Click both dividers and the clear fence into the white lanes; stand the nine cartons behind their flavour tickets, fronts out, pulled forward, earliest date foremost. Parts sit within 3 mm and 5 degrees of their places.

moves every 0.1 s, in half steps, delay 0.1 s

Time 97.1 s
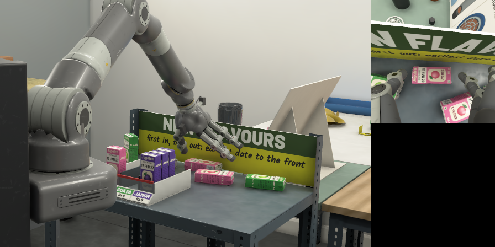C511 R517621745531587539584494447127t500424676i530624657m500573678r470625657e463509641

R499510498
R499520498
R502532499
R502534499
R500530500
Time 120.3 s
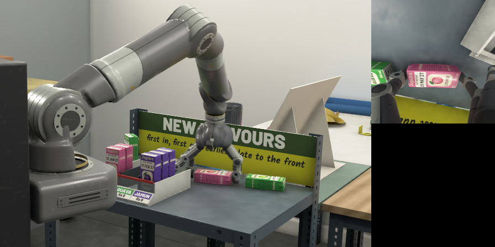C511 R525632715502599517403498524114t500430676i530621660m500566679r470621660e503517618

Rt500514501i500492506m500482500r500492506
R502498499i500492506r500492506
R500494500i500492505r500492505
R496484499500506500500i500492505m500482500r500492505
R487472500500518500500i500492505r500492505
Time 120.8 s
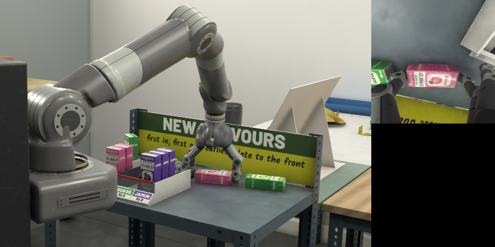C511 R525631715502599517403498526110t500431676i530608669m500564679r470608670e503516618

R473474502500538500500i500492505r500492505
R460484505500558500500i500492505r500493504
R456500506500562500500
R468512504500548500500e471490520
R481518500500528500500
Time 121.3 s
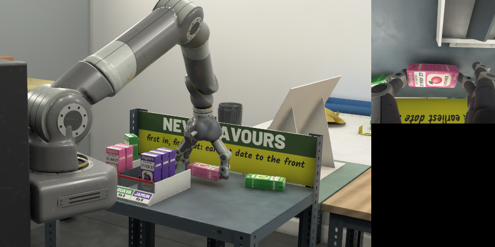C511 R516628716509599514423498563110t500431676i530599675m500564679r470600675e493509623

R496514499
R497510499500502500500
R497506499r500498500
hold
R502500499
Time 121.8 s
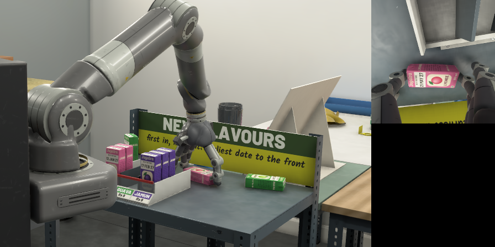C511 R515632716510599514428498570110t500432676i530598675m500564679r470597675e493510624

Rr500497501
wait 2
R499500498t500506500m500491500r500500501
Rt500501500m500500501r500502499
R500500500t500498500m500501500
Rt500497500m500502500
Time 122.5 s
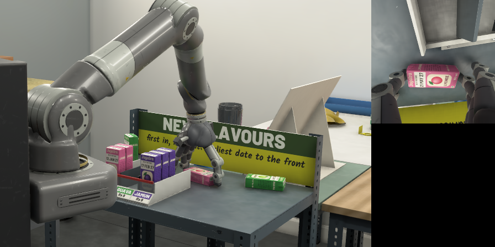C511 R515632716510599514428498570113t500431676i530598675m500567679r470596676e493511624

Rt500497501m500502500
hold
R499494498t500499501
R499488498t500498500i500509495m500506500r500509495
R500476500500504500500t500497499i500515491r500515491
R502466499501510502500i500519487r500517490
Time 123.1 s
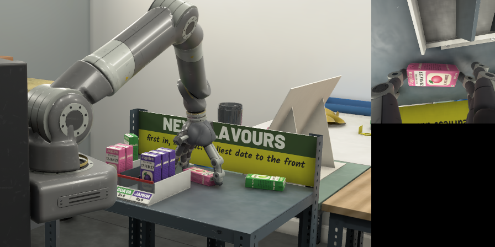C511 R515630715510599514429498570121t500427677i530602674m500571679r470600673e492509623

R507462496503530509500t500497499i500517488m500503499r500518488
R510466491505548515500r500513491
R508478493504534511500t500498500i500508493r500510493
R504492499501512504500r500506496
Ri500503497
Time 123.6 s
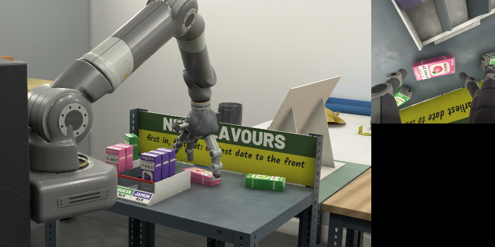C511 R516622714506599515450490586129t500423676i530622659m500575678r470623658e492506620

hold
R501500497501504502500t500504499m500495500
R506496494503528508500t500512499m500487500
R510492492503554516500t500511500r500502498
R513494489502566520500t500509500m500487500
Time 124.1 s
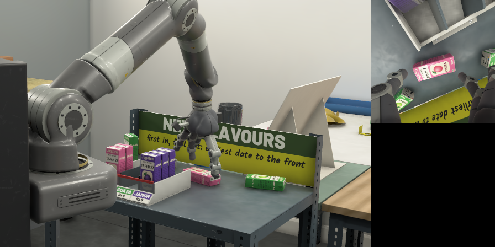C511 R517622714504599515465488593115t500429676i530624657m500568678r470623659e493505620

R513500489501568521500t500505500m500487500
R513502487501566521500t500504500m500494500
R513502489499566521500t500506500m500495500
R513502489499566521500t500508500m500497500
R513502489496562520500t500506500m500499500
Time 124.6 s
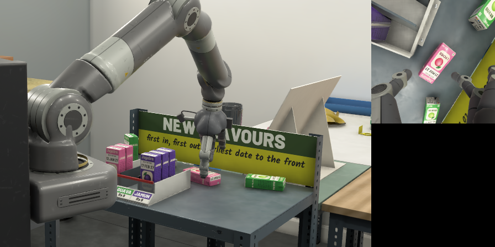C511 R521622711493599516537488592093t500438676i530624657m500555678r470622659e494506619

R510502491496552518500t500501500i500499501m500493500r500502498
R508502493496544514500t500501500i500501500m500498500e511506494
R506500494497532509500t500503500
R505500496498520507500t500504500r500503497
R502500499499510503500t500504500
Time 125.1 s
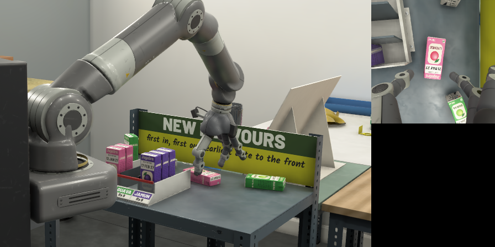C511 R523622709487598516570497572086t500442676i530624658m500551678r470621660e496508618

R500500500t500503500i500499500m500494500r500502498
Ri500502498m500501500r500505496
Ri500503497
R500502500t500504500i500504496m500496500r500504496
R501510502t500512500m500488500
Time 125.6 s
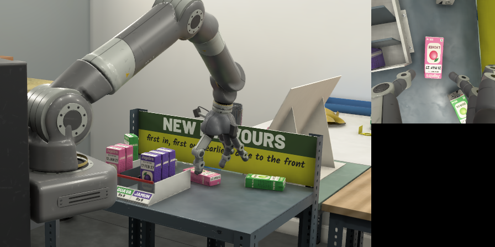C511 R523622709487598516571498571083t500445676i530622660m500551678r470624657e496507618

R499520503t500512500
R501530502t500512500m500488500
R500536500501498502500t500512500m500488500
R500530500t500512500m500489500
R500522500t500512500m500495500
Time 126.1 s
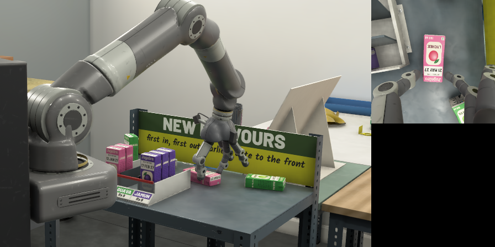C511 R523629709486598516570498571052t500460676i530620661m500534678r470625657e498512620

R500514500t500501499i500504496m500498499r500499501
R500510500t500502499i500501499m500493498r500495505
Ri500496503m500489497r500493506
Rt500503499i500494505r500493506
Rt500506499i500493505m500490498r500492506
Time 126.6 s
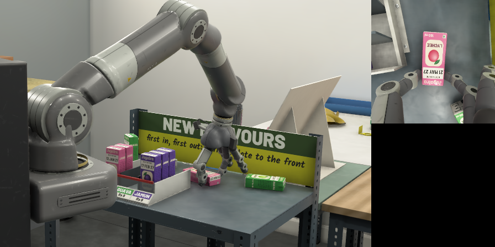C511 R523632709486598516570498571047t500462676i530616665m500532678r470620661e498513621

Ri500496503r500492506
Ri500497502r500492506
Ri500496503r500492505
Ri500498502r500492505
Ri500498501r500492505
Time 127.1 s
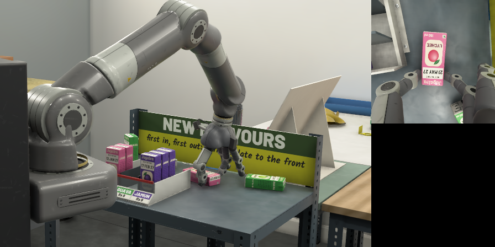C511 R523632709486598516570498571046t500462676i530609670m500532677r470609669e498513621

Rr500492505
hold
hold
hold
R500496500
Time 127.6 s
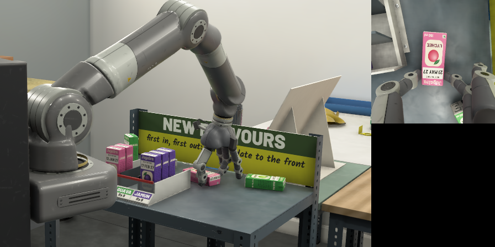C511 R523632709486598516570498571046t500462676i530602674m500532677r470600675e498513621

R499488503
R495474504
R492460507
R487446513
R482438516
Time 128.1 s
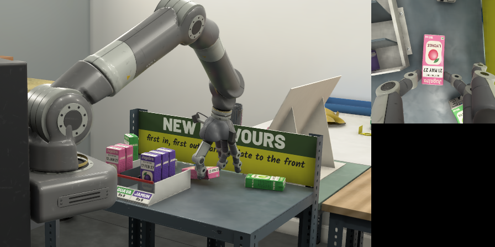C511 R521624711486598516570498571046t500462676i530602674m500532678r470600675e496509620

R477440520
R476450523
R481464519
R487478513
R494488506
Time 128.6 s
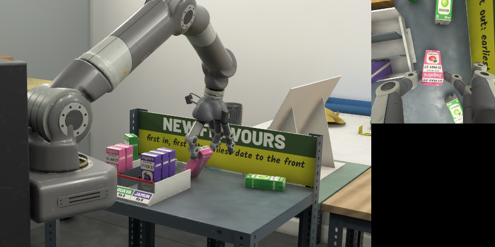C511 R516612716486598516570498571046t500462676i530602674m500532678r470600675e491505621

hold
hold
hold
R499494498t500510498i500507496m500485497r500501499
R499486498t500513497i500506496m500481495
R500470500r500500499
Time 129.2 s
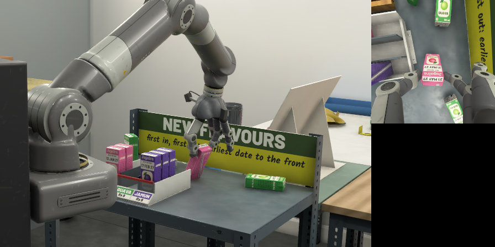C511 R516611716486598516570498571045t500463676i530605672m500531678r470600674e491504621

R500452500t500515496m500480494r500498501
R491430497503492497500r500496501
R479418494504482492500r500495502
R456428489508462485500
R434452486511442477500
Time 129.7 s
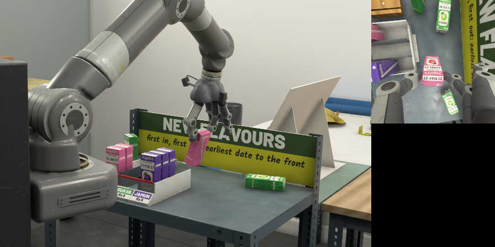C511 R513595716489598518562493578044t500464676i530604673m500531678r470595676e485494615

R427474484511432475500
R427486482508432474500
R427492482508432472500
R425492485508432472500e468466468
R425490483505434471500e467470471
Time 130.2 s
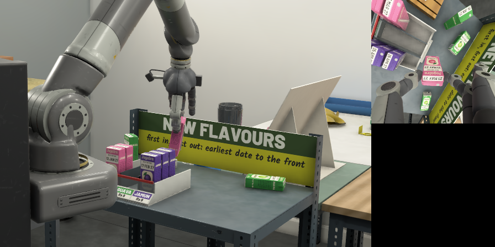C511 R492589712501597524498476597044t500464676i530604673m500531678r470595676e475481605

R427490482503434470500
R425490485501434470500
R425492485500434468500
R429494483498436467500
R434498484496442470500
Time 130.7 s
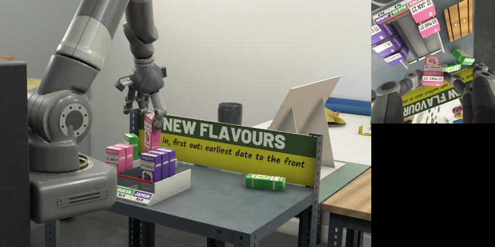C511 R472588707513595530434485574044t500464676i530604673m500531678r470595676e463474600

R452508488497460478500
R473518494498478488500
R489520497501490496500
R497516499
R499510498500500500500
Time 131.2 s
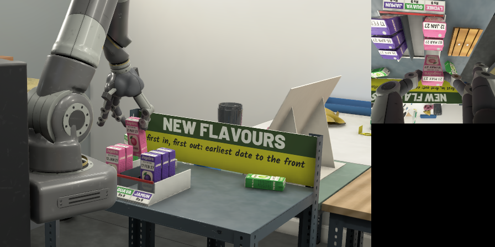C511 R463591706518593533415498553044t500464676i530604673m500531678r470595676e460473600

R501506497
R502502499
hold
hold
R499500498497500503500
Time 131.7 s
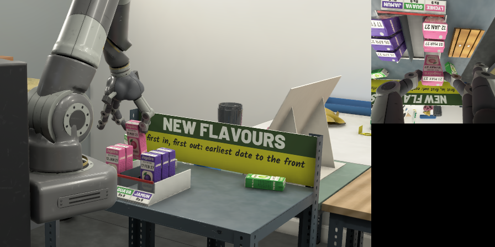C511 R463593705518593533415498553044t500464676i530604673m500531678r470595676e460474601

R499502496492500507500
R498506494485500511500
R497512492482498514500
R496528493483498512500
R496540493488500508500
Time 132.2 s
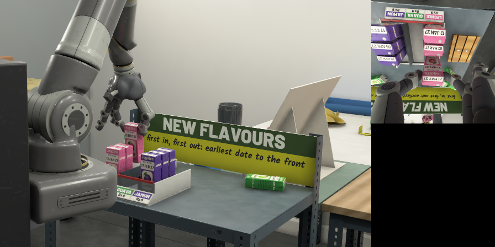C511 R462595704509597522415496552044t500464676i530604673m500531678r470595676e467478606

R496544493
R496538495
R496528493
R496520493
R498514494
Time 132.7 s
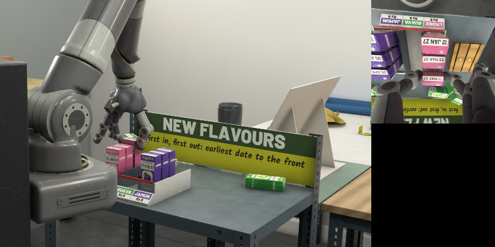C511 R461606702507598518415496553044t500464676i530604673m500531678r470595676e469481610

R499508496
hold
R499500498
hold
R502500499
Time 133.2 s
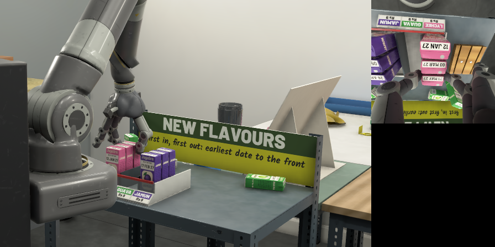C511 R461608702507598518415496553044t500464675i530604673m500531678r470595676e469482610

hold
hold
R499502498t500510498i500503498m500484496
Rt500503500i500501499m500494499
Rt500499500i500501500m500501500
Rt500498500m500502500
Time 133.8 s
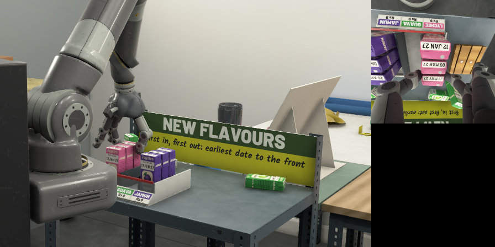C511 R461608702507598518415496553047t500463676i530602674m500533678r470595676e469482610

Rt500496500m500502500
R500500500t500495500i500501499m500503500
R500494500t500487500i500510493m500513499r500514493
R500486500t500484500i500514490m500519499r500520489
R501472502t500488500i500517488m500515500r500522486
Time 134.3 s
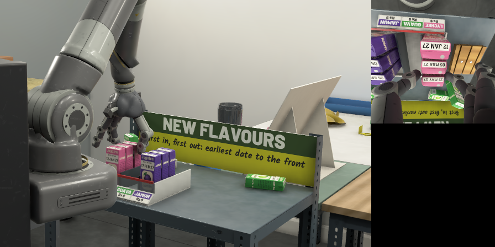C511 R461607702507598518415496553069t500453676i530611668m500544678r470605671e469481610

R499460511500504500500t500493500i500512490m500508500r500516489
R496454539498514501500i500508493r500512491
R493456570498526501500r500508494
R491476594497534499500
R491492606499538498500i500502499
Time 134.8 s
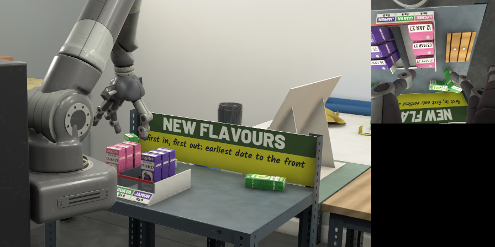C511 R460596715510598515426497567083t500446676i530623658m500552678r470624658e465485617

R491498608501538497500
R491498606503538497500
R492502597503534495500
R493508582503528495500r500500499
R495516556503520497500
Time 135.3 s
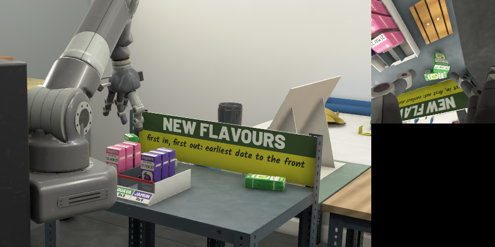C511 R457597744517598511454498589083t500446676i530625657m500552678r470623658e456504640

R499520528504510499500r500501499
R501518510r500505496
R501512502502500499500r500505496
R500506500r500503497
hold
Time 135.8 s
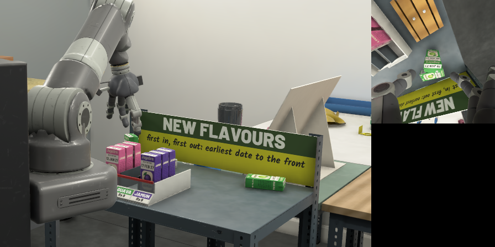C511 R457601747518598511456498590083t500446676i530625657m500552678r470624658e454509643

hold
Rr500503497
hold
R500506500t500508500m500492500r500503497
R500514500t500512500m500488500r500502498
R500524500t500512500m500488500
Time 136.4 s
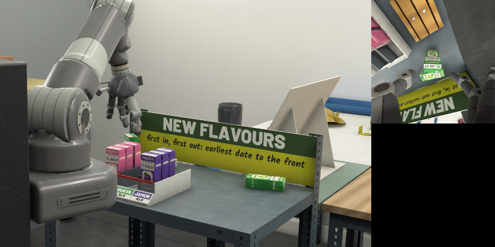C511 R457602747518598511456497590078t500449676i530625657m500549678r470622659e454510643

R500534500t500512500m500488500
R500534500t500512500m500488500r500503497e511514507
R502528499t500512500m500488500
R502518499t500502499i500499501m500497499r500503497
R499510498t500503499i500497503m500494498r500501499
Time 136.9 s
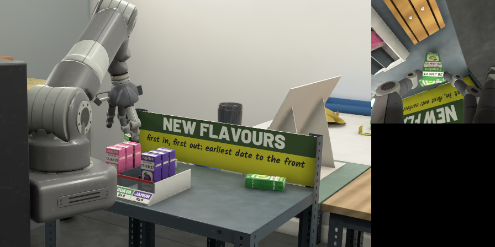C511 R458610747518598511456498590048t500464676i530625657m500534679r470621660e456513645

R499508498t500506498i500493506m500488496r500497502
R500504500t500508498i500491507m500487496r500493505
Rt500510498i500492507m500485497r500493506
Ri500492506r500495503
Ri500492505r500498501
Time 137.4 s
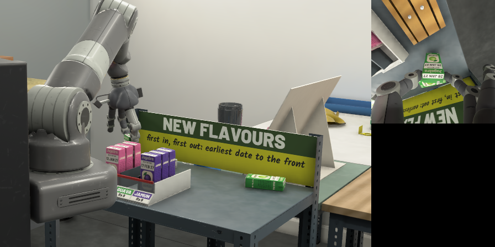C511 R457610747518598511456497590045t500464675i530615665m500532677r470610669e456513645

Ri500492505r500497502
Ri500492505r500493504
Ri500492505m500487497r500494504
Ri500492505r500496502
Rr500497502
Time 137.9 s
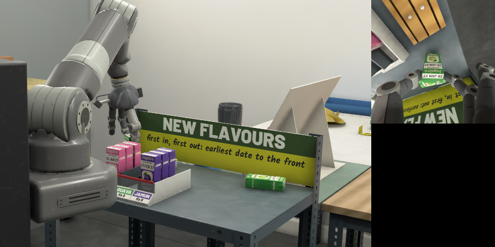C511 R457610747518598511456497590045t500464675i530604672m500532677r470604673e456513645

hold
hold
R500498500
R500494500r500501499
R500480500
R500460500
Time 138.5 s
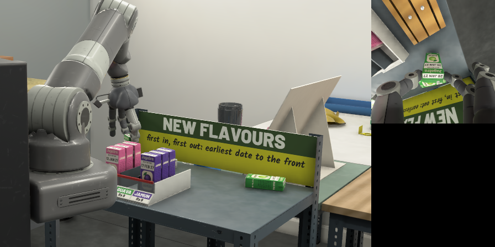C511 R457610746518598511456498590045t500464676i530599675m500532678r470602674e456512645

R504438494500498500500r500498501
R508418487500496500500
R521418468500488500500
R537438441498476501500
R552460422498470501500
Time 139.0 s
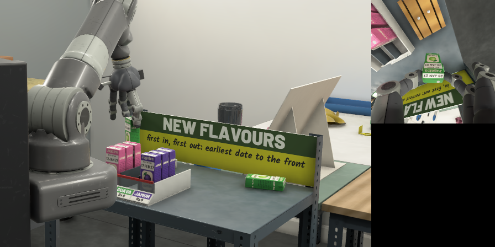C511 R462591739516598513447498585045t500464676i530599675m500533678r470600674e459499635

R556476414499466503500
R555484410499466503500
R555488410498466501500
R553488417500468500500
R547492426500470500500e529468429
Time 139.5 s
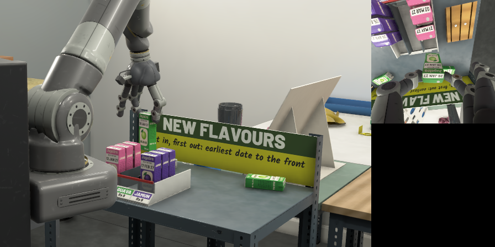C511 R475587718512598517425497566045t500464676i530599675m500533678r470600674e469482611

R536500442498478501500
R522514465498486501500
R510520486
R503518495
R501512497499500498500
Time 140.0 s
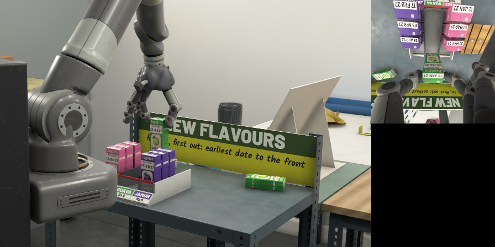C511 R482590707509598519415497553045t500464676i530599675m500533678r470600674e473480604

R502508499
R500504500500500500500
hold
hold
hold
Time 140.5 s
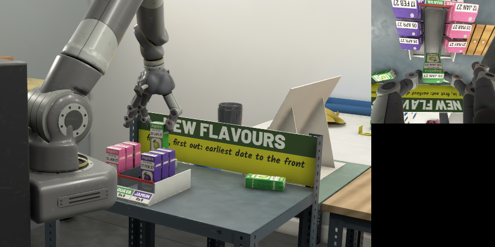C511 R482591707509598519415498553045t500464676i530599675m500533678r470600674e473480605

R503504503497500503500t500512497m500482495r500499500
R506514504496500506500m500481495
R506530504494504506500t500514497m500480495r500499500
R503538503495506504500r500497501
R500542500499506503500
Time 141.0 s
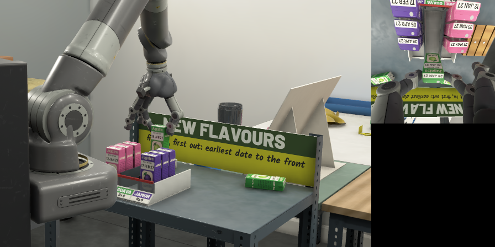C511 R483596708506599515416497555045t500464676i530599675m500532678r470599675e477485609

R501540497500506500500m500480494r500496501
R501534497500504500500
R500524500500502500500
R500516500
R500508500
